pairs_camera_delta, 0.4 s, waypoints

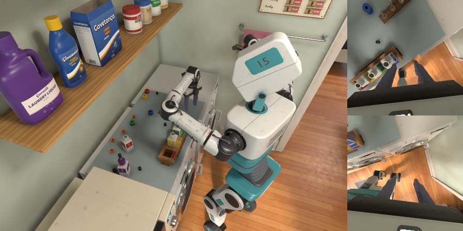R 426 -225 1374, 1 70 71, 75 -48 46, 62. L 110 -59 1391, 2 70 71, 75 -48 45, 62. Base. Camera 1121, -1 -71 -71

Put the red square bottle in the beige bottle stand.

L: position x=-54 y=+7 z=-32 rotation rx=+0.7 ry=-9.4 rz=-8.1 grip=+13
